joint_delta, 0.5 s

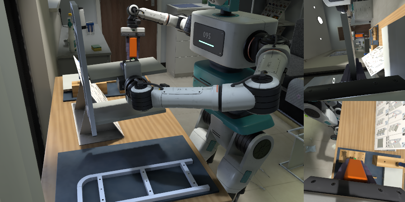R joints 112 116 -95 104 -83 102 -89, 248 -560 202, 10 19 -98, 98 -19 7, 42. L joints 83 44 -90 82 -1 60 -4, 495 17 354, -15 -99 -1, -4 1 -100, 12. Torso joints 353. Base. Camera 798 914 675, -37 -82 -43, -91 41 0

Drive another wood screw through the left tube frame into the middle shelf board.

R381544596603447513532490 L402507587510426512141488 T505 B500500500
